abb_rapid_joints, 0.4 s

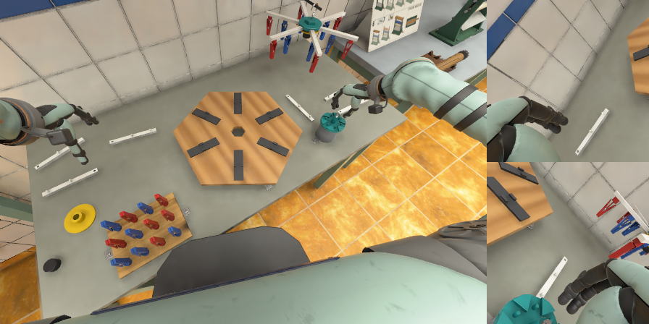R joints 18 78 -19 102 93 -58 16, 476 -407 130, 0 0 -100, 94 35 0, 30, tips 12 18 104, 18 61 105, 4 61 105. L joints 48 85 -34 142 90 -96 99, 396 253 250, 0 0 -100, -100 0 0, 81, tips 13 10 103, 18 -89 104, 3 -90 105. Torso joints 278. Base. Camera 106 -14 587, 47 -10 -88, -19 -98 2
T_ROB_R: MoveAbsJ [18.2,78.2,-19.0,102.0,92.8,-57.5,16.0], vmax, fine, tool0;
T_ROB_R: g_MoveTo 30.5;
T_ROB_R: Set_thumb [12.5,18.0,104.0];
T_ROB_R: Set_index [17.7,60.9,105.1];
T_ROB_R: Set_middle [3.5,61.1,104.9];
T_ROB_L: MoveAbsJ [48.0,85.4,-33.7,141.6,90.1,-95.7,98.9], vmax, fine, tool0;
T_ROB_L: g_MoveTo 80.6;
T_ROB_L: Set_thumb [12.7,10.4,103.3];
T_ROB_L: Set_index [17.8,-89.1,104.2];
T_ROB_L: Set_middle [3.4,-89.6,105.2];
Set_torso [278.1];
Set_base [0.0,0.0,0.0];

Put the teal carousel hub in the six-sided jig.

T_ROB_R: MoveAbsJ [16.9,75.1,-20.2,100.7,88.8,-54.9,14.6], vmax, fine, tool0;
T_ROB_R: g_MoveTo 31.4;
T_ROB_R: Set_thumb [12.2,17.2,103.9];
T_ROB_R: Set_index [17.7,61.2,105.1];
T_ROB_R: Set_middle [3.5,61.3,104.9];
Set_base [0.1,0.2,0.0];
